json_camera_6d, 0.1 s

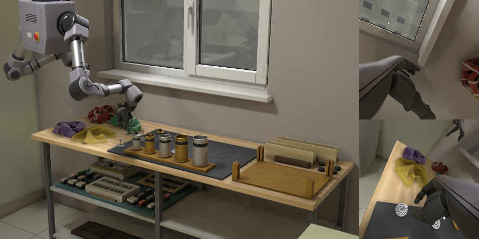R -300 39 2835, 0 96 28, -53 -24 81, 5, tips 15 32 124, 22 61 125, 5 43 74, -11 40 66, -27 38 59. L -615 -277 3328, -21 61 76, -65 49 -58, 96, tips 15 12 123, 26 -105 124, 5 -106 125, -16 -106 122, -40 -102 103. Base. Camera 970, 1 -96 -28
{"right": {"position": [-0.300, 0.039, 2.835], "rotation": [-0.845, 0.148, -0.514, -0.535, -0.243, 0.809], "gripper": 0.005, "thumb": [0.015, 0.032, 0.124], "index": [0.022, 0.061, 0.125], "middle": [0.005, 0.043, 0.074], "ring": [-0.011, 0.040, 0.066], "little": [-0.027, 0.038, 0.059]}, "left": {"position": [-0.615, -0.277, 3.328], "rotation": [0.730, 0.617, -0.294, -0.650, 0.495, -0.577], "gripper": 0.096, "thumb": [0.015, 0.012, 0.123], "index": [0.026, -0.105, 0.124], "middle": [0.005, -0.106, 0.125], "ring": [-0.016, -0.106, 0.122], "little": [-0.040, -0.102, 0.103]}, "base": [0.000, 0.000, 0.000]}

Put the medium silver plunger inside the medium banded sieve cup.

{"right": {"position": [-0.315, 0.064, 2.855], "rotation": [-0.856, 0.142, -0.496, -0.516, -0.245, 0.821], "gripper": 0.005, "thumb": [0.015, 0.032, 0.124], "index": [0.021, 0.061, 0.125], "middle": [0.005, 0.044, 0.073], "ring": [-0.012, 0.040, 0.066], "little": [-0.027, 0.038, 0.059]}, "left": {"position": [-0.615, -0.277, 3.328], "rotation": [0.730, 0.616, -0.295, -0.650, 0.494, -0.577], "gripper": 0.096, "thumb": [0.015, 0.012, 0.123], "index": [0.026, -0.105, 0.124], "middle": [0.005, -0.106, 0.125], "ring": [-0.016, -0.106, 0.122], "little": [-0.040, -0.102, 0.103]}, "base": [0.000, 0.000, 0.000]}
